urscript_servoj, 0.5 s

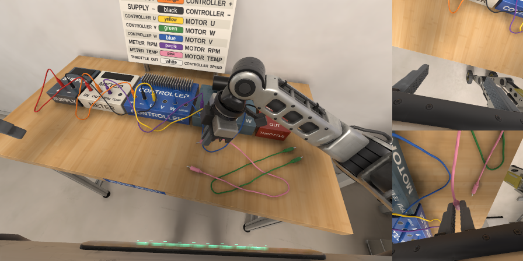R joints 47 24 -57 114 64 -97 158, 359 -17 98, -3 31 -95, -100 -8 1, 11. L joints -25 66 51 127 83 -111 11, 294 429 216, 20 -3 -98, -15 -99 0, 110. Torso joints 478. Base. Head 2 54. Camera 113 3 481, 58 2 -81, 3 -100 0
servoj([0.8178, 0.4238, -0.9883, 1.9882, 1.1238, -1.6961, 2.7581]) # right
rq_move(230) # right
servoj([-0.4304, 1.1492, 0.8941, 2.2112, 1.4501, -1.9345, 0.1834]) # left
rq_move(0) # left
set_torso([0.478])
set_base([0.000, 0.000, 0.0000])
set_head([0.0336, 0.9497])

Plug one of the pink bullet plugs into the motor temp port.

servoj([1.0935, 0.3156, -1.1692, 1.8276, 1.2000, -1.8605, 2.6025]) # right
rq_move(255) # right
servoj([-0.4300, 1.1495, 0.8944, 2.2108, 1.4512, -1.9349, 0.1835]) # left
set_base([0.000, 0.000, 0.0003])
